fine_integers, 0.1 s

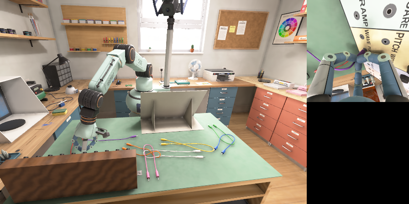R 611 -319 897, 7 -26 -96, 68 -69 24, 1, tips 0 -10 133, 5 2 130, -7 6 134. Base. Camera 1141 -75 1339, -92 12 -38, 13 99 1
61123,-31945,89674,26621,10600,-439,60,0,-988,13337,506,211,13044,-746,595,13425,0,0,0

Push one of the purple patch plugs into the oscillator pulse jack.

61516,-31961,89233,26620,10616,-420,1375,0,908,11737,-1489,-889,11048,1754,-1007,10727,-12,12,1
